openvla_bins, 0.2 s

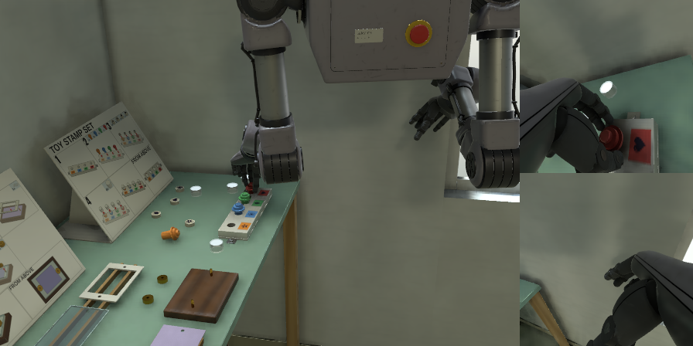R 427 -119 1567, -53 73 43, 20 -38 90, 96, tips 15 -12 123, 26 105 124, 5 106 125, -16 106 122, -40 102 103. L -23 36 1726, 4 91 41, 35 37 -86, 37, tips 14 -20 124, 23 -71 126, 5 -72 126, -12 -43 55, -28 -41 51. Base. Camera 759, -4 -92 -39

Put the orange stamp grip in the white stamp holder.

128 128 128 128 128 128 255 128 128 128 128 128 128 128 128 128 128 128 128 128 128 128 127 113 121 128 128 128 141 128 132 128 129 123 128 128 123 128 128 130 133 129 130 132 128 128 128
